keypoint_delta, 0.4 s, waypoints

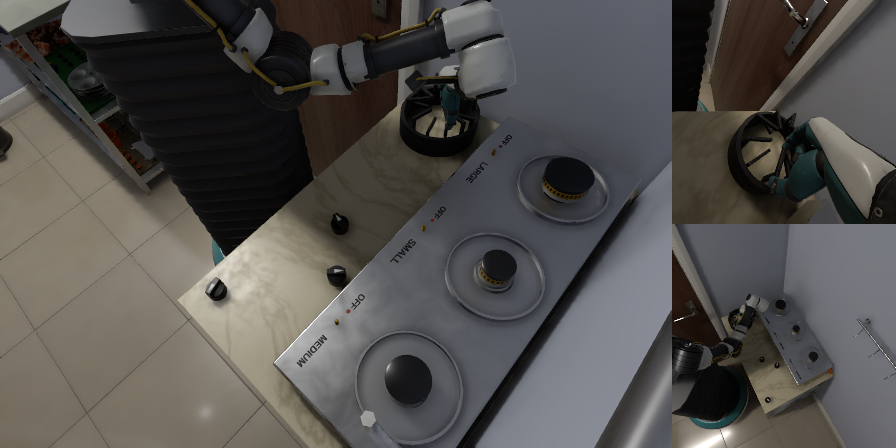R 169 590 622, 0 100 6, -2 -6 100, 27, tips 15 18 124, 15 75 125, 6 43 72, -10 40 64, -21 39 58. Base. Camera 683, -8 84 53, 100 9 0

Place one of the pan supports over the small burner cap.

R500451498499499516500501486t503530492i504469491m500500494r500500494l500500496 B500500500
